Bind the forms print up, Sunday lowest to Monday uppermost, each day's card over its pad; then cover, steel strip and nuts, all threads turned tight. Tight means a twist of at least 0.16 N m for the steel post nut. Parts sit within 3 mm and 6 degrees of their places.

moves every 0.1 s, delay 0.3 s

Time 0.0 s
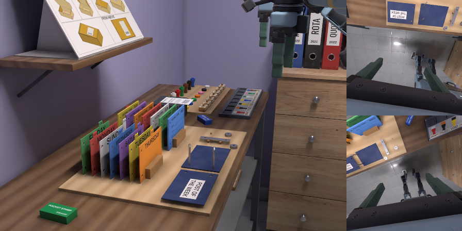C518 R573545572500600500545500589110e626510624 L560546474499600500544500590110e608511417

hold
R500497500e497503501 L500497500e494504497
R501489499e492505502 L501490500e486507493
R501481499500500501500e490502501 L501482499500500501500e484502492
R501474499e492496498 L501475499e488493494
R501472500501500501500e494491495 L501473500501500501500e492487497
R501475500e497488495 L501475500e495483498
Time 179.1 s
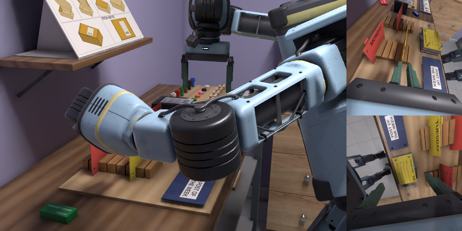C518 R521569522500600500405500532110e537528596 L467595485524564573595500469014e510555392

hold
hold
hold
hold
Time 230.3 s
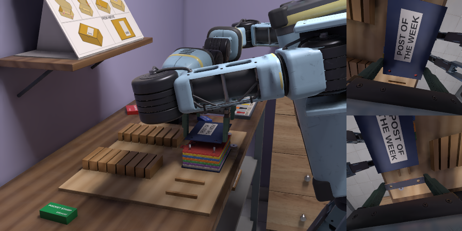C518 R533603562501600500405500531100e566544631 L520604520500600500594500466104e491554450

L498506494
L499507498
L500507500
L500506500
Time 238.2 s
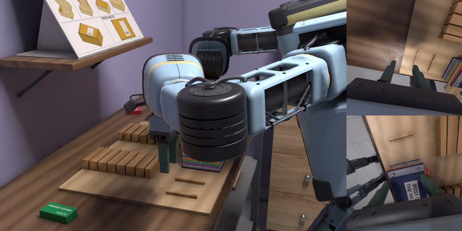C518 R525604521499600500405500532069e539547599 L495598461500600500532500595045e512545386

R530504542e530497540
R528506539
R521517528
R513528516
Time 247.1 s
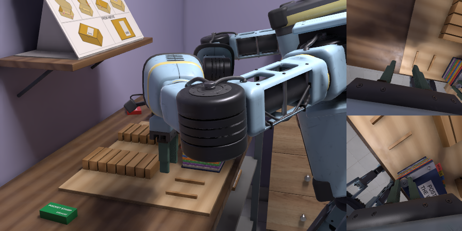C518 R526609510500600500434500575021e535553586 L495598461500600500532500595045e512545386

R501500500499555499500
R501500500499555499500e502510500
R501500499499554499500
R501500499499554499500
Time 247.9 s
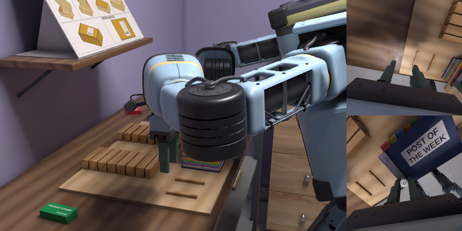C518 R527609510500600500581500559021e537562586 L495598461500600500532500595045e512545386

hold
hold
R500500499500500500516
hold
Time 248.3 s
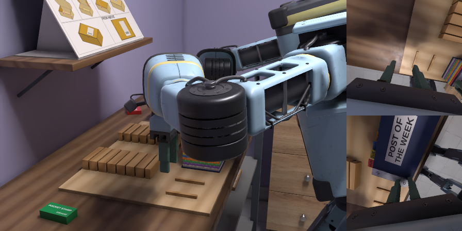C518 R527609510500600500597500525021e538564586 L495598461500600500532500595045e512545386

hold
hold
R500499500
R500492500
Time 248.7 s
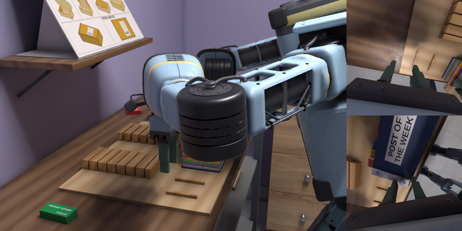C518 R527609510500600500597500525037e538564585 L495598461500600500532500595045e512545386

R500486500500496500500
R500490500500477500500
R501497500500456500500
R500500500500448500500
R500500500500446500500e497487502
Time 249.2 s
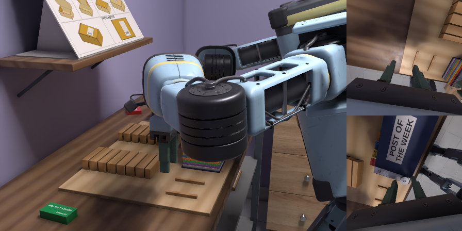C518 R527605510500600499592501539037e537561585 L495598461500600500532500595045e512545386

R500500500500446500500
R500500500500446501500
R500500500500446501500
R500500500500445500500
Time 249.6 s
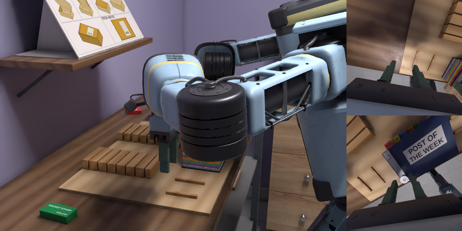C518 R527605510500600499535501594037e536556586 L495598461500600500532500595045e512545386

R500500500501445500500e498489500
R500500500500447501500
R500500500500450500500
R501500502500457500509
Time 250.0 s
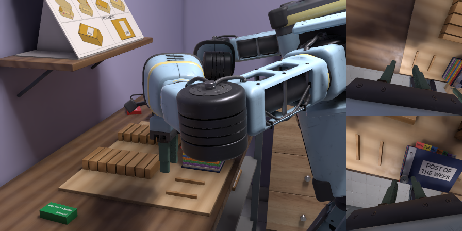C518 R527605510500600499464501593037e535552586 L495598461500600500532500595045e512545386

R502499508500472501500
R505499518500486500500
R509499532500489500500e510494531
R512500544500487500500
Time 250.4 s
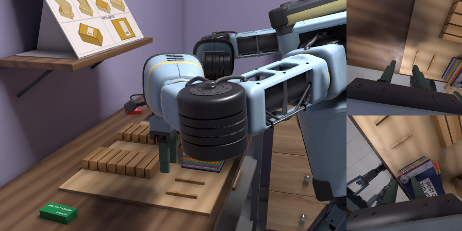C518 R527605511500600499413501549044e535550588 L495598461500600500532500595045e512545386

R513501550501486500500
R514502551501485500500
R514502551500485500500
R514502551500485500500
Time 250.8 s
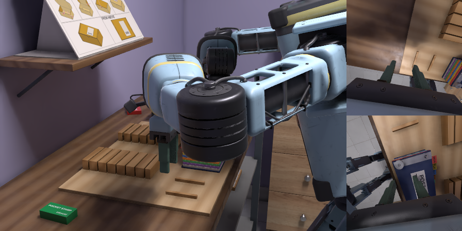C518 R531604526500600499405500531046e542548605 L495598461500600500532500595045e512545386

R514502551501485500500
R514502550501485500500e544491540
R513505549501485499500e547492536
R512509546501484500500e548496530
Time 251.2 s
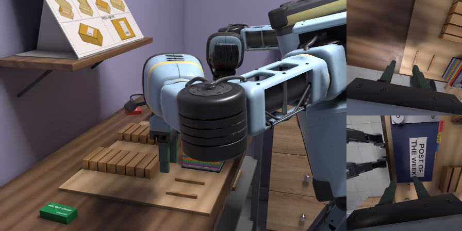C518 R538605548500600499400500508046e559546626 L495598461500600500532500595045e512545386

R511520538500484500500
R508529530500486500500
R505528519501490500500
R502521510501494500500
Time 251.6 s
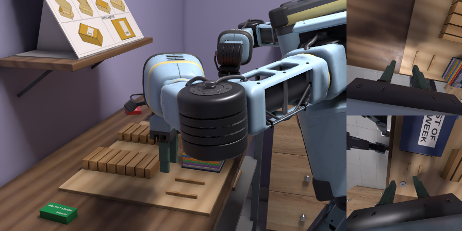C518 R544608569500600500401500485046e580545639 L495598461500600500532500595045e512545386

R500512503
R500505501
R500501500
hold
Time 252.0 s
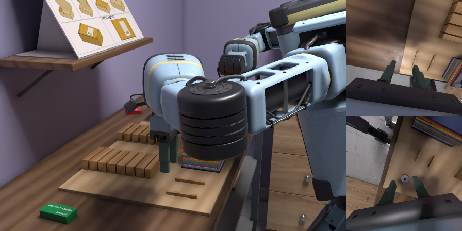C518 R547619577500600500404500472046e586549640 L495598461500600500532500595045e512545386

hold
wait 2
R498504498
R497508497
R498509498
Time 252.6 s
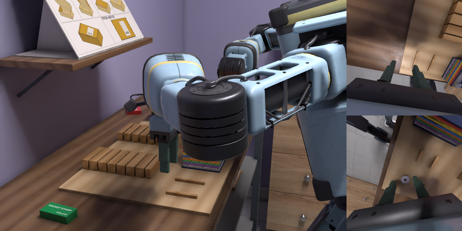C518 R547620576500600500404500472046e586549640 L495598461500600500532500595045e512545386

R500507499
hold
R500501500
R500500500500500500467
